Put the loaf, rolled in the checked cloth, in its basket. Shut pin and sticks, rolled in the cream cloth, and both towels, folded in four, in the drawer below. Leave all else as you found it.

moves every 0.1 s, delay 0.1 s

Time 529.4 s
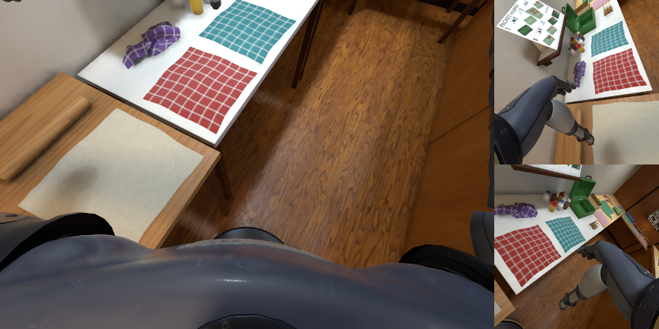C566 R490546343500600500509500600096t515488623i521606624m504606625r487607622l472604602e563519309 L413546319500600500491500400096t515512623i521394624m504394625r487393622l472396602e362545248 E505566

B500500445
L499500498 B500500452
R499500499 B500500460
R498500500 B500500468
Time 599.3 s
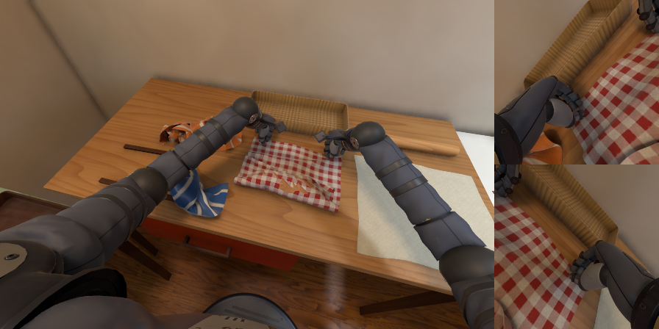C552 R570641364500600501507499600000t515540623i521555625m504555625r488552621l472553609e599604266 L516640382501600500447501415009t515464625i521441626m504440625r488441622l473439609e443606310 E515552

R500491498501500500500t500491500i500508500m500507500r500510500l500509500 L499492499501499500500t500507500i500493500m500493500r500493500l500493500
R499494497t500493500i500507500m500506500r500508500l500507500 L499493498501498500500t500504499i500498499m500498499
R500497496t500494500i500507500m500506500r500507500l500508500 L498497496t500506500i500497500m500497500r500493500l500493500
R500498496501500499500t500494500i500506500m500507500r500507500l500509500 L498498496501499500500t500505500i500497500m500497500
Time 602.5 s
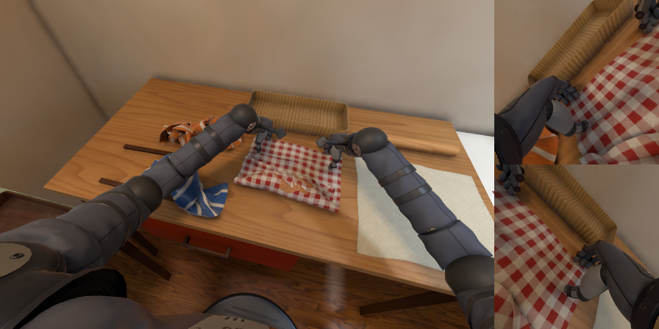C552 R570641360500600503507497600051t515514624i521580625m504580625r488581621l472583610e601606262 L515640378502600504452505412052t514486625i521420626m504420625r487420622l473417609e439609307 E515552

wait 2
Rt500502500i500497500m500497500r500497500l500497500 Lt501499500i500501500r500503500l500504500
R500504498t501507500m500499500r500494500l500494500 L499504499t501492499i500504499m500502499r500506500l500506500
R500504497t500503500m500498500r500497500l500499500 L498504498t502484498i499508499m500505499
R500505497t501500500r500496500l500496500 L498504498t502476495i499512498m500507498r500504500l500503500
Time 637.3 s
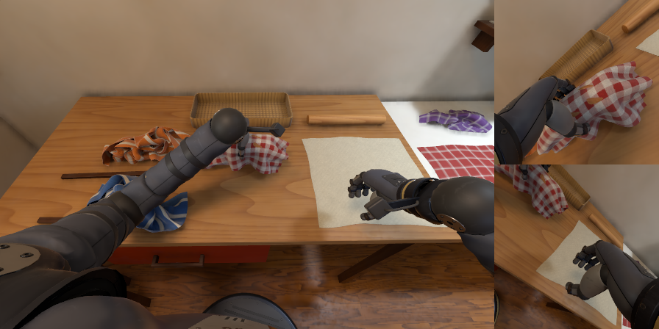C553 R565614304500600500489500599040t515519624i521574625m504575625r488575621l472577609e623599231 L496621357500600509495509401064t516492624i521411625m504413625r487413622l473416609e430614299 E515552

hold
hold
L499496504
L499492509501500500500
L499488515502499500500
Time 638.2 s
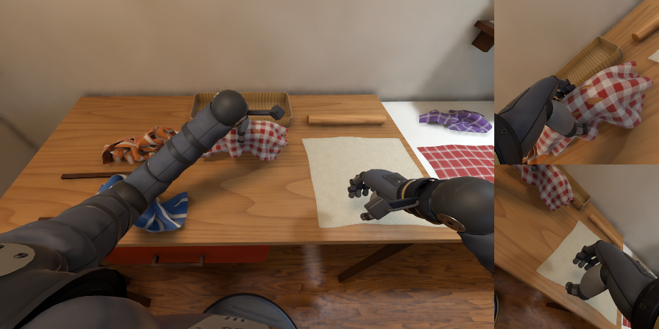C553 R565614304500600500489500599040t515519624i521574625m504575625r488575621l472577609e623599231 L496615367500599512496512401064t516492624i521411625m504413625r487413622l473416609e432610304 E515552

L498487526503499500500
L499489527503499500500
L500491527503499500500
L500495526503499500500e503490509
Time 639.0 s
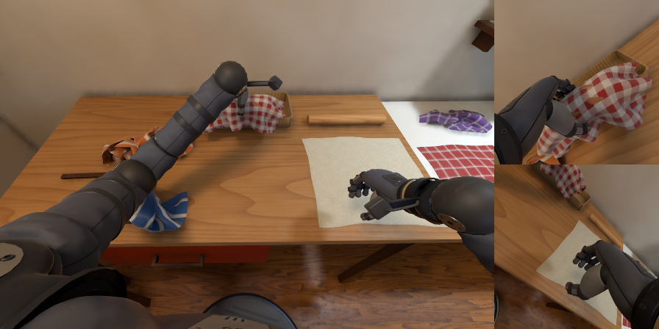C553 R565614303500600500489500599040t515519624i521574625m504575625r488575621l472577609e623599231 L495608391500598519499519402064t516491624i521411625m504413625r487413622l473416609e437602312 E515552

L500498530503500500500
L499498529503500499500i500508500m500505499
L499498529504499499500
L499499529
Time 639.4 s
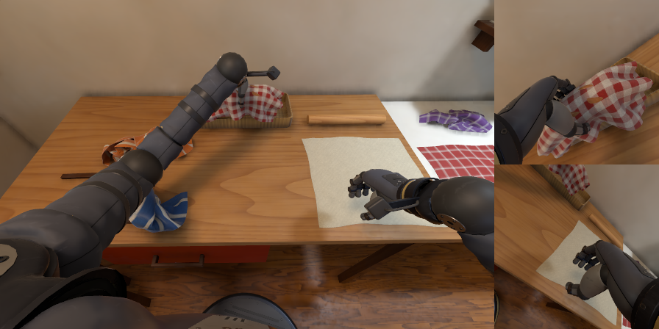C553 R565614303500600500489500599040t515519624i521574625m504575625r488575621l472577609e623599231 L495608404500597523499523403064t516491624i521412625m504413625r487413622l473416609e441597316 E515552

L500499529503499500500
L500499529503499500500
L500499528503499500500
L500500527503499500500
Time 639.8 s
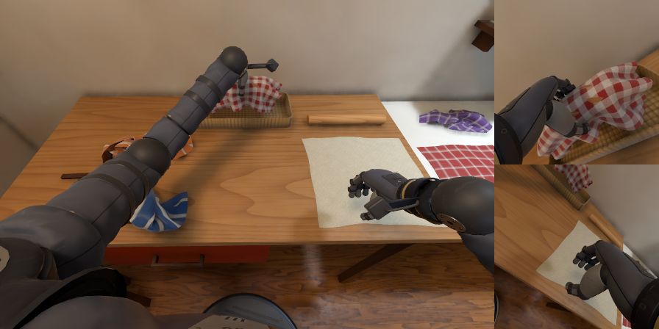C553 R565614303500600500489500599040t515519624i521574625m504575625r488575621l472577609e623599231 L495608417500596527501527404064t516491624i521412625m504413625r487413622l473416609e446592319 E515552

L499502528503500500500
L500508529
L500513528502500500500
L500518520
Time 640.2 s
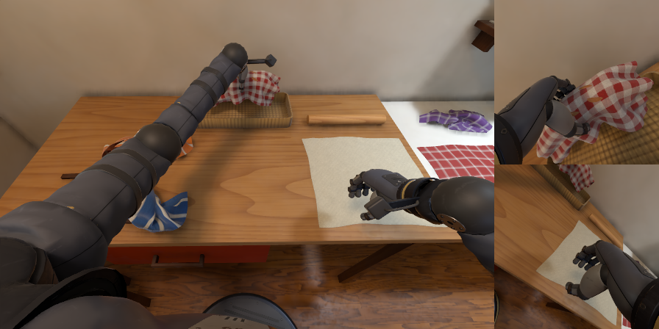C552 R565614304500600500489500599040t515519624i521574625m504575625r488575621l472577609e623599231 L495610429500596529501529404064t516491624i521412625m504413625r487413622l473416609e453585322 E515552

L500521512
L500524505501500500500
L499524502
L500521500
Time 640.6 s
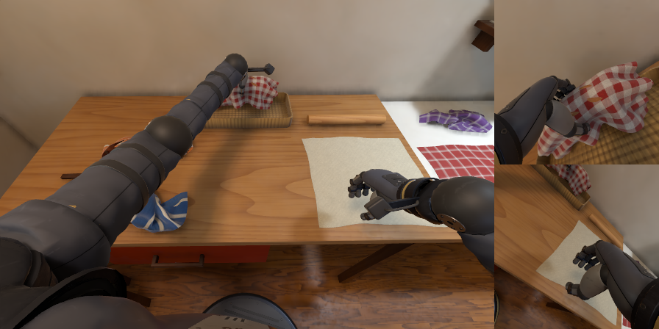C552 R565614304500600500489500599040t515519624i521574625m504575625r488575621l472577609e623599231 L495620434500595530501530405064t516491624i521412625m504413625r487413622l473416609e460580323 E515552

L500514500
L500507500
hold
Lt500484499
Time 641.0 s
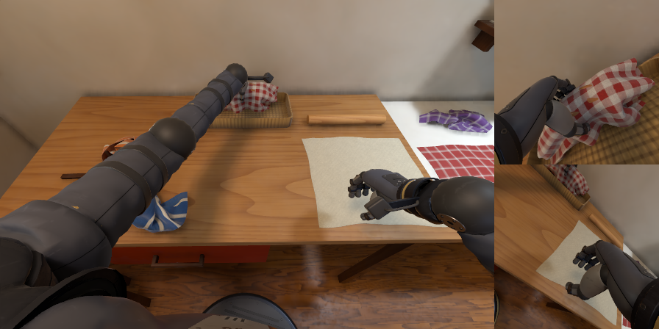C553 R565614303500600500489500599040t515519624i521574625m504575625r488575621l472577609e623599231 L495625434500595531501531405064t516491624i521412625m504413625r487413622l473416609e462581322 E515552

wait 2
L500501498
L500503496
L500505494499500500500
L500505492
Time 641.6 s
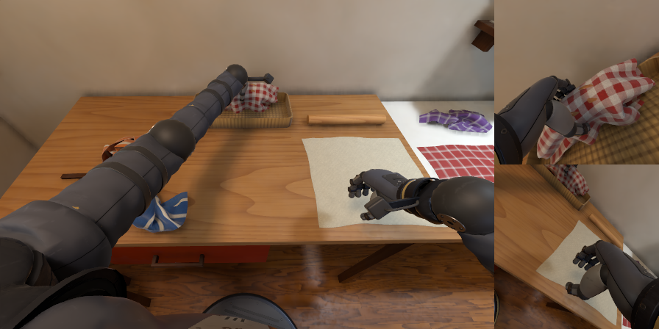C553 R565614304500600500489500599040t515519624i521574625m504575625r488575621l472577609e623599231 L495626433500595531501531405064t516491624i521412625m504413625r487413622l473416609e461582322 E515552

L500506491498499500500
L500507489
L501505489497500500500
L500506488496500500500
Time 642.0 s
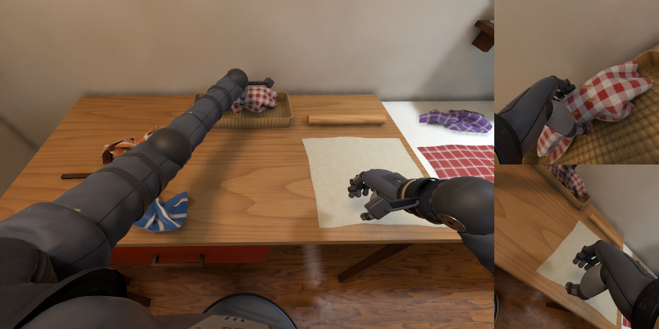C553 R565614303500600500489500599040t515519624i521574625m504575625r488575621l472577609e623599231 L495628430499596529502529404064t516491624i521412625m504413625r487413622l473416609e458587321 E515552

L499505488496500500500
L499506487496500500500e490508497
L500504489496500499500e491505498
L500505490496500500500
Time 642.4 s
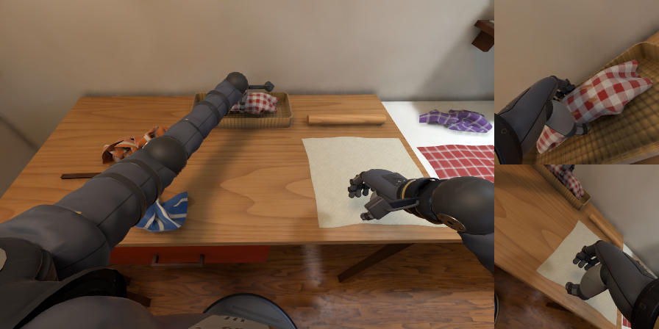C553 R565614303500600500489500599040t515519624i521574625m504575625r488575621l472577609e623599231 L495631424499597523502523403064t516491624i521412625m504413625r487413622l473416609e455591319 E515552

L500507492495500500500
L501507495494501500500
L501506497494500500500
L500504498496500500500
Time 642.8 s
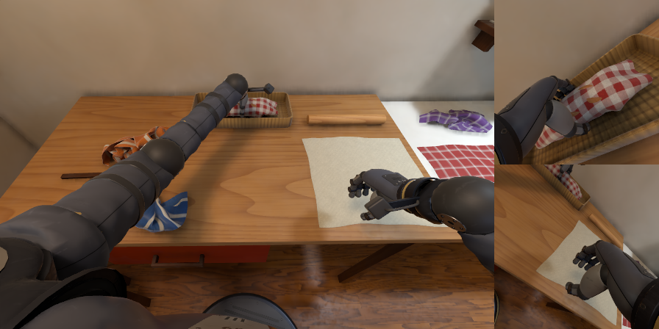C552 R565614303500600500489500599040t515519624i521574625m504575625r488575621l472577609e623599231 L495634421500599516501516401064t516491624i521412625m504413625r487413622l473416609e454592319 E515552

L500503499
hold
hold
hold
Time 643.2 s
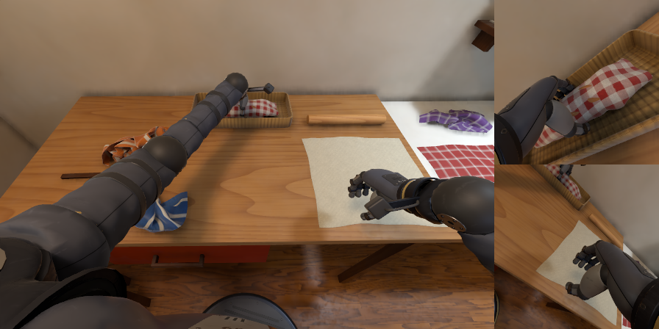C553 R565614304500600500489500599040t515519624i521574625m504575625r488575621l472577609e623599231 L495635420500599513501513401064t516491624i521412625m504413625r487413622l473416609e455591319 E515552

hold
L500500500
L500501500
L500502500
L500502499
L500502499
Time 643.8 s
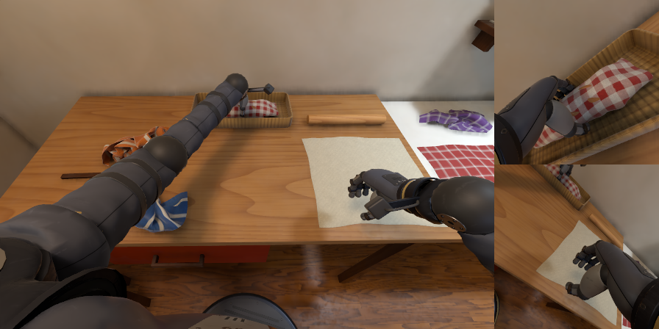C552 R565614304500600500489500599040t515519624i521574625m504575625r488575621l472577609e623599231 L495636420500599513501513401064t516491624i521412625m504413625r487413622l473416609e456591319 E515552

L499502500m500505500
L499502500
L500502500
L500503500
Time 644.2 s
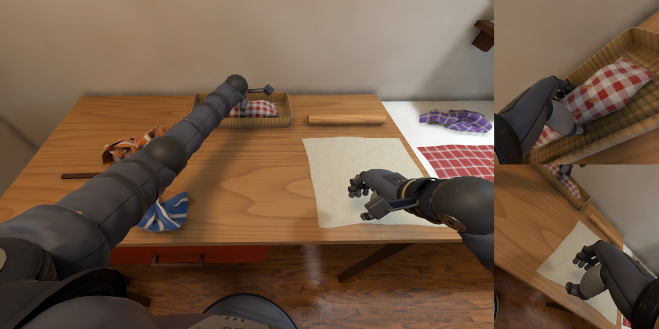C552 R565614304500600500489500599040t515519624i521574625m504575625r488575621l472577609e623599231 L495637420500599513501513401064t516491624i521412625m504413625r487413622l473416609e456591319 E515552

L500503500
L500503499
hold
hold
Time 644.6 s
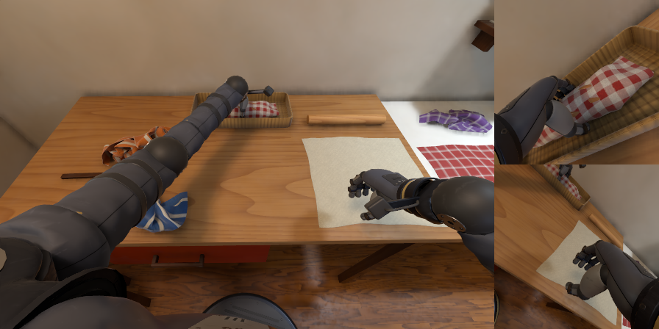C552 R565614304500600500489500599040t515519624i521574625m504575625r488575621l472577609e623599231 L495638420500599513501513401064t516491624i521412625m504413625r487413622l473416609e456591319 E515552

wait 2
Lt500485499
L499500500t500492500i500505501m500502500r501500500l500497500
Lt499506501i500496501m500493500r500493500l500490498
L500500500t499511500i500493500m500491500r500491500l500488497
Lt499512499i500492499m500491499r500492500
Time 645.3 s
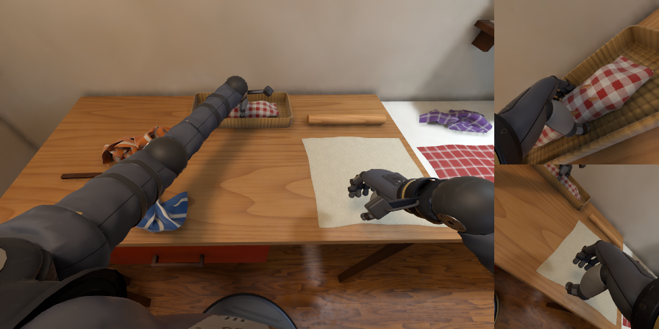C552 R565614304500600500489500599040t515519624i521574625m504575625r488575621l472577609e623599231 L495638420500599512501512401069t515494625i521409626m504410626r488409622l472408608e456591319 E515552

Lt500509499i500496500m500496500
Lt500503500i500499500
hold
Lt500499500
hold
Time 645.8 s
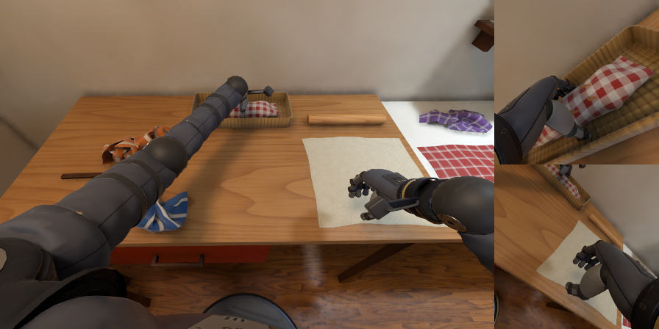C552 R565614304500600500489500599040t515519624i521574625m504575625r488575621l472577609e623599231 L495638420500599513501513401084t515503624i521404625m504404626r488403622l473404607e456591319 E515552

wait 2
L500494500
L500487500
L499477501499500500500
L499471500
L497465499498500500500
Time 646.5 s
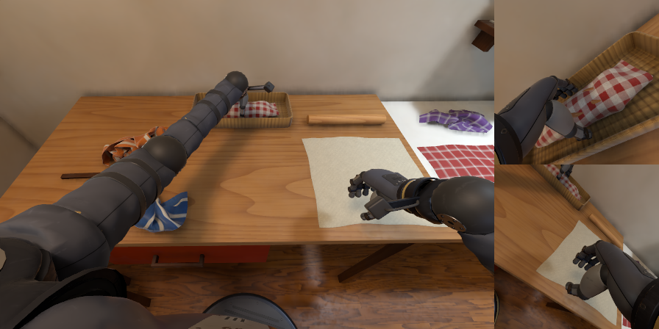C552 R565614304500600500489500599040t515519624i521574625m504575625r488575621l472577609e623599231 L495633420500599512501512401084t515503624i521404625m504404626r488403622l473404607e455590320 E515552

L494465498496500500500
L492467496495501500500
L490471494494503500500
L485475493493505500500
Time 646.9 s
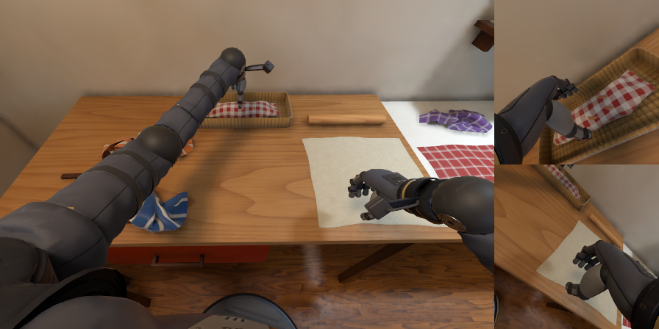C552 R565614304500600500489500599040t515519624i521574625m504575625r488575621l472577609e623599231 L493618419500600507501507400084t515503624i521404625m504404626r488403622l473404607e453585322 E515552

L480477492493507501500
L476481489493508501500
L472483487492508501500
L469486485492507500500
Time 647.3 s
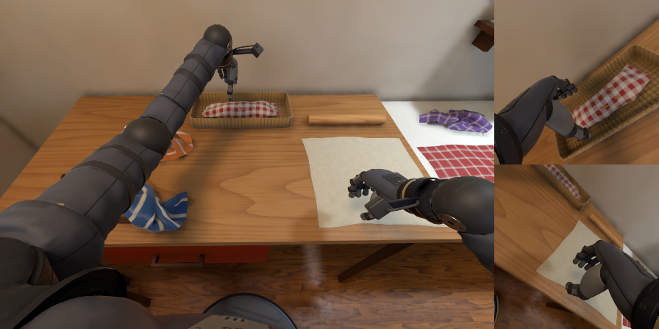C552 R565614304500600500489500599040t515519624i521574625m504575625r488575621l472577609e623599231 L485609415499600498491498400084t515503624i521404625m504404626r488403622l473404607e447582324 E515552

L469489485493506500500
L473494487494505501500
L481497491496504501500e484498499
L490499495
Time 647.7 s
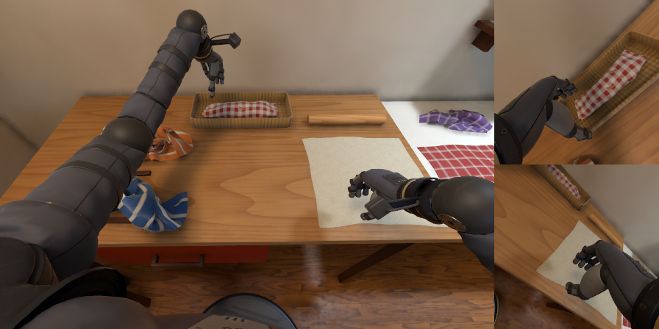C552 R565614304500600500489500599040t515519624i521574625m504575625r488575621l472577609e623599231 L473604409498599488482488402084t515503624i521404625m504404626r488403622l473404607e438582323 E515552

hold
hold
hold
B500500505
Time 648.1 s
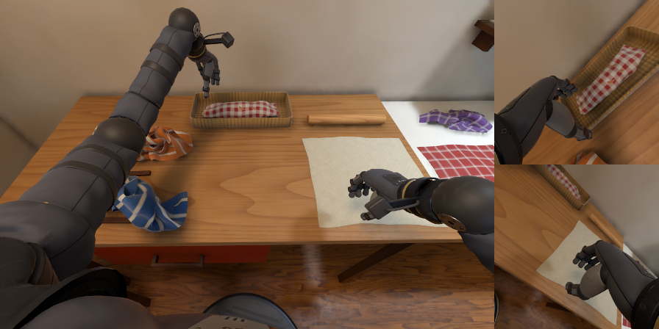C552 R565613304500600500489500599040t515519624i521574625m504575625r488575621l472577609e623599231 L470604407497599486481486403084t515503624i521404625m504404626r488403622l473404607e435581323 E515552

B500500518
L499500500 B500500537
R498500501 L497500500 B500500553
L496501500 B500500561
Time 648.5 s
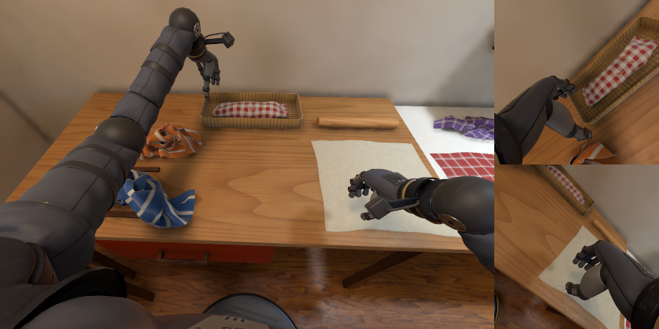C552 R565614304500600500489500599040t515519624i521574625m504575625r488575621l472577609e623599228 L470603407497599486481486403084t515503624i521404625m504404626r488403622l473404607e437581324 E515552

L497501500 B500500562
B500500556
B500500543
L502499499 B500500525
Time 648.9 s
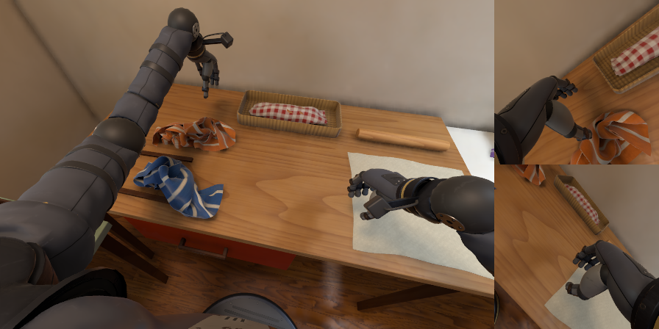C553 R565614304500600500489500599040t515519624i521574625m504575625r488575621l472577609e623599229 L470604407497599486481486403084t515503624i521404625m504404626r488403622l473404607e437581324 E515552

R501500499 L503499500
R502500499 L504499500
hold
hold
